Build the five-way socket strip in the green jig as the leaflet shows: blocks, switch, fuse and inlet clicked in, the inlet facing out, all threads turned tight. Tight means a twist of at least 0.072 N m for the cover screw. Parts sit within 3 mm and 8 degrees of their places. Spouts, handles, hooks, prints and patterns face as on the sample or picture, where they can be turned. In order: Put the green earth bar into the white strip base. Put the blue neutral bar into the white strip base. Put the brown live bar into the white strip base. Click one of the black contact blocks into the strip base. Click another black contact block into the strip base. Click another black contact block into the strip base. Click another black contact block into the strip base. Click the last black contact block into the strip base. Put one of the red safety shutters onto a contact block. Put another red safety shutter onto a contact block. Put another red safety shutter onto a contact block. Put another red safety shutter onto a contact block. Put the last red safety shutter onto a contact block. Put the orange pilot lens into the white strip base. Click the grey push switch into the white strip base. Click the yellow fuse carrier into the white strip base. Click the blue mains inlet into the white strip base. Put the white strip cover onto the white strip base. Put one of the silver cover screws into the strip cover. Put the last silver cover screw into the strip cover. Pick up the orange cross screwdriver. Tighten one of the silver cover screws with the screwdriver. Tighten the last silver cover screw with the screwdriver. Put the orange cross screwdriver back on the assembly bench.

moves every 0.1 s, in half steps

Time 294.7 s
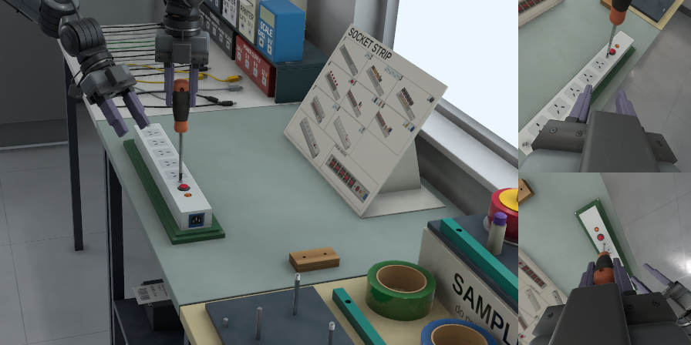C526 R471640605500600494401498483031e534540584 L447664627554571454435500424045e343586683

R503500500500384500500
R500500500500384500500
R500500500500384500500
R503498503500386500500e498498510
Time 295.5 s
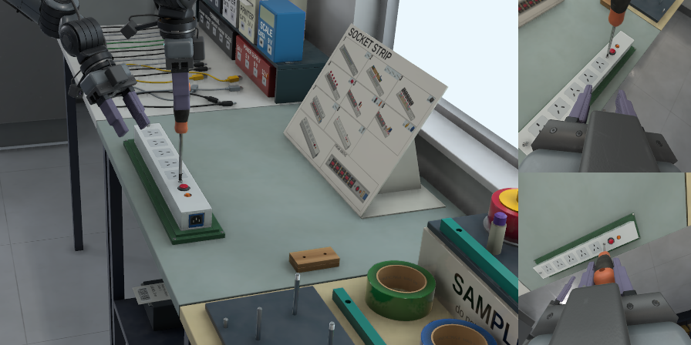C526 R471641606506600499512498401031e532538591 L447664627554571454435500424045e343586683

hold
R500506500500500500500
hold
hold
R501506499500550500500
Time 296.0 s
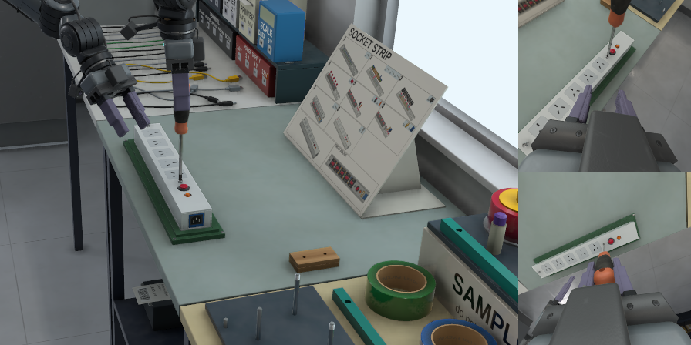C526 R471641606506600498507498400031e532538592 L447664627554571454435500424045e343586683

R500506497500600500500
R500506497501616499500
R500506497501618499500
R499506499500618500500
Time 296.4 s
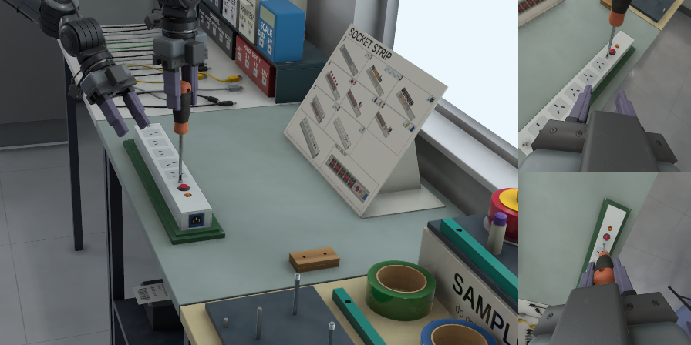C526 R471641605503600494429498430031e532542586 L447664627554571454435500424045e343586683

R499506499500618500500
R499506499501620499500
R499506499501620499500
R500506500500618500500e502514460
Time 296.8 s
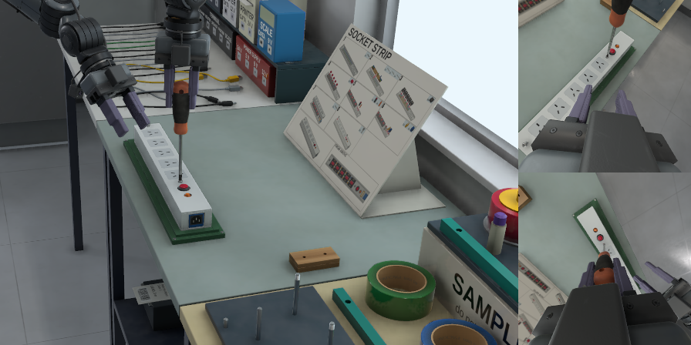C526 R471641605497600494401498511031e533546578 L447664627554571454435500424045e343586683

R500506500500618500500
R499506501500620497500
R499506501500620497500
R501506501500618500500
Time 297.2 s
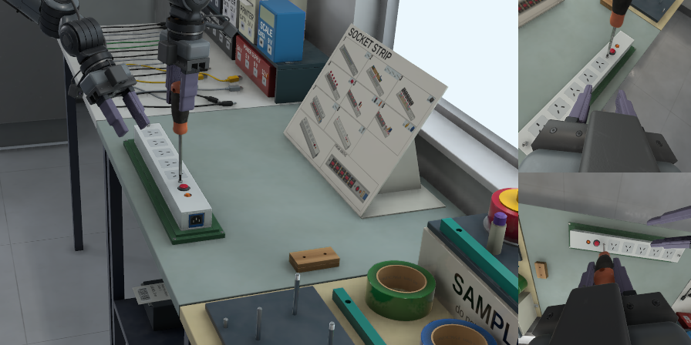C526 R471641606494600498446499584031e534549570 L447664627554571454435500424045e343586683

R501506501500618500500e497514463
R501506501500618497500
R501506501499618499500
R503506500500620500500e492516475
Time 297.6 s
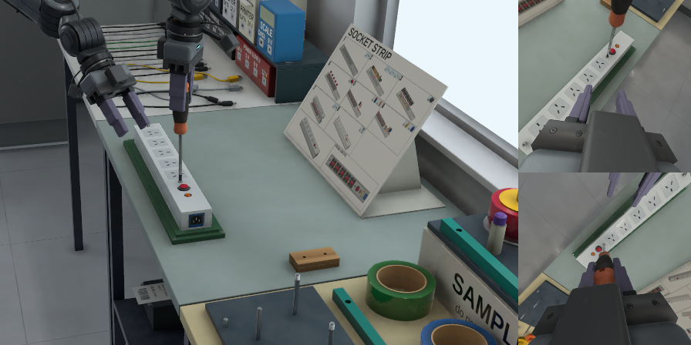C526 R471641606494600503531499595031e533552562 L447664627554571454435500424045e343586683

R503506500500620500500
R503506500499618499500
R503506500499618499500
R501506499499618499500e487522503
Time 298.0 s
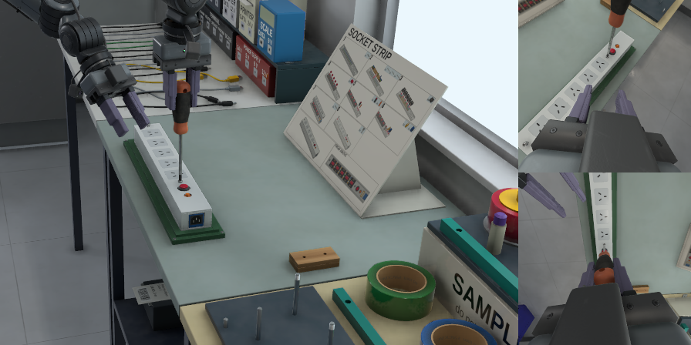C526 R471641606499600506593499536031e530556559 L447664627554571454435500424045e343586683

R501506499499610499500
R501500499500570500500e496506514
R501494499500518500500e509484519
R500494500500456500500e522456531
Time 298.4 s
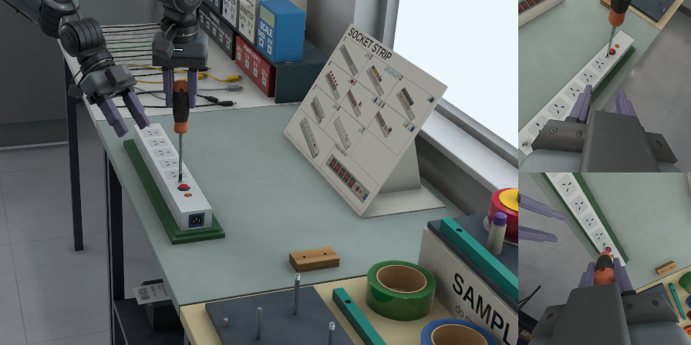C526 R471640606502600506600498502031e530557562 L447664627554571454435500424045e343586683

R500496500500408500500e523452523
R500498500499388501500
R497500497499384501500
R499500499500384500500
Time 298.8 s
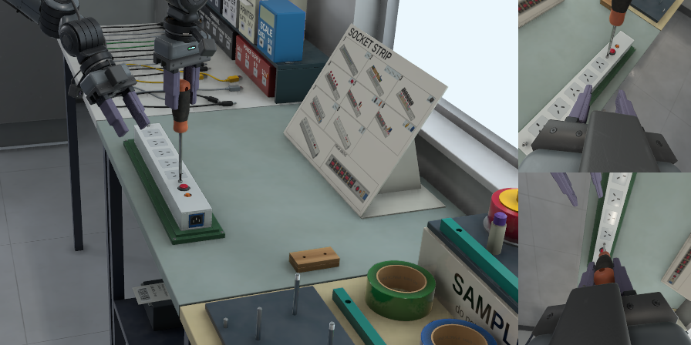C526 R471640606497600505565499576031e534549565 L447664627554571454435500424045e343586683

R500500497500384500500
R500498500500384500500
R500498500500384500500
R501500499500384500500
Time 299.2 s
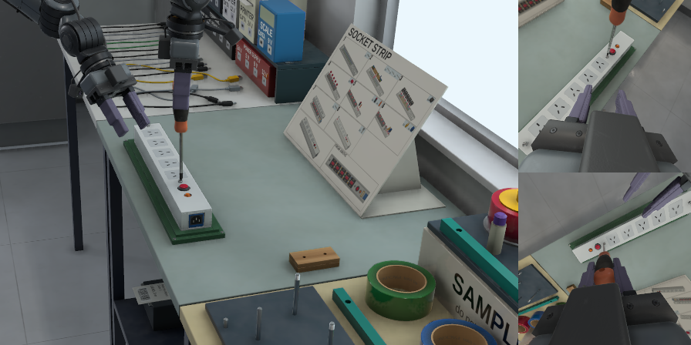C526 R471640606494600500482499598031e535546569 L447664627554571454435500424045e343586683

R500500497500384500500e502484533
R500500497500384500500
R500500500500384500500
R500500500499384501500e500480543
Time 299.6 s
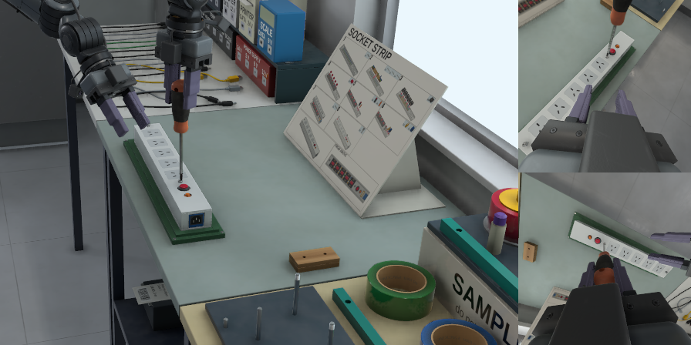C526 R471640605496600495412499548031e535543577 L447664627554571454435500424045e343586683

R503500500499384501500
R503500500500384500500
R501500499500384500500
R500498500501386501500e494480538
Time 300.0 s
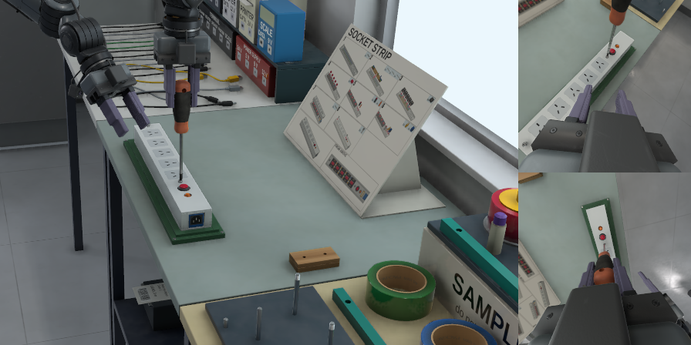C526 R471640605501600494408499462031e533539586 L447664627554571454435500424045e343586683

R501498501500386500500
R503500500499384501500e493492522
R501500501499384501500e497504503
R501500501500384500500
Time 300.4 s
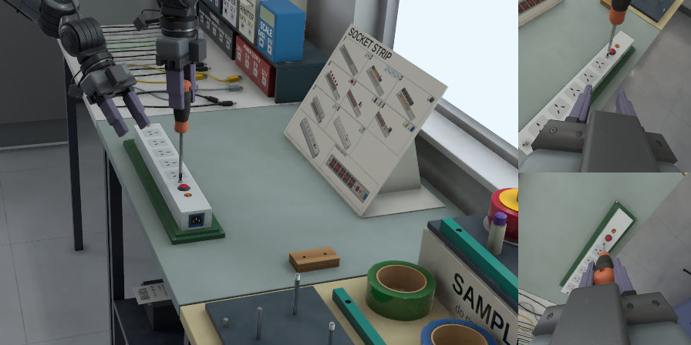C526 R472640605505600496471498404031e532537591 L447664627554571454435500424045e343586683

R500500503500392500500e498500504
R500506503500434500500
R500512497500478500500
R501508499
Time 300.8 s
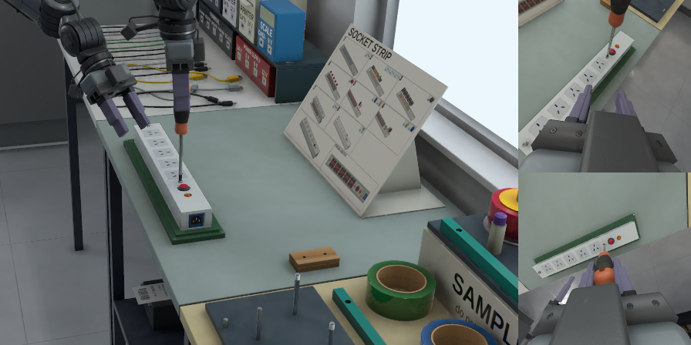C526 R472641606506600499512498401031e532538591 L447664627554571454435500424045e343586683

hold
hold
R500508500500550500500
R499508499500600500500
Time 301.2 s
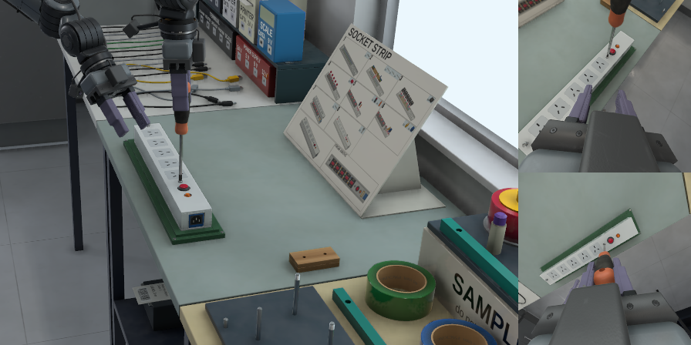C526 R472641606505600497487498401031e532539590 L447664627554571454435500424045e343586683

R500508497501616499500
R500508497501618499500
R500508500501618499500
R500508500501618499500
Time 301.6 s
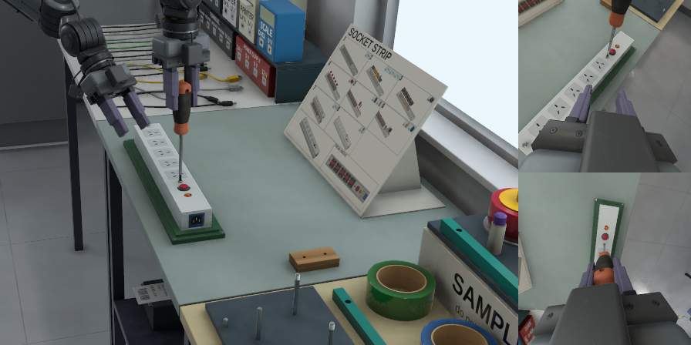C526 R471641605502600494415498447031e533543584 L447664627554571454435500424045e343586683

R500508500501620499500
R500508500501620499500e503514465
R500508500500618497500
R500508500500620497500
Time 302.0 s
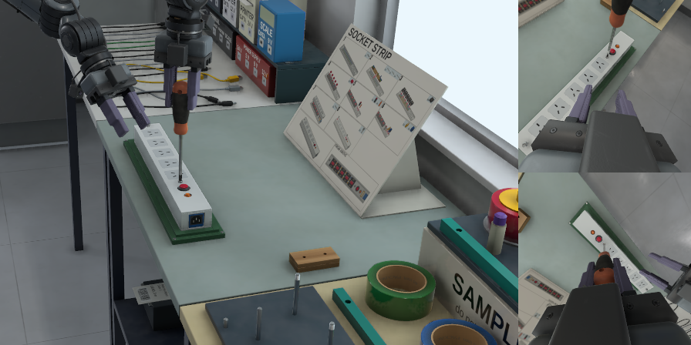C526 R471641605496600494405498532031e534546577 L447664627554571454435500424045e343586683

R500508500500620497500
R500508500500618497500
R501508501500618497500
R501508501499620499500e496516466
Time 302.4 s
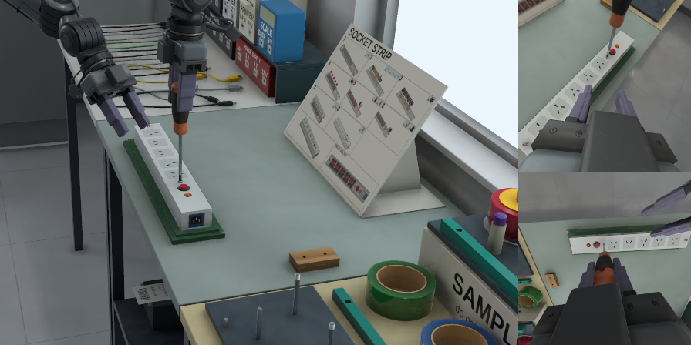C526 R471641606494600499465499594031e533550568 L447664627554571454435500424045e343586683

R503508500499622499500e495514470
R503508500499616499500e492518473
R501508499499588499500e494516481
R501508499499560499500
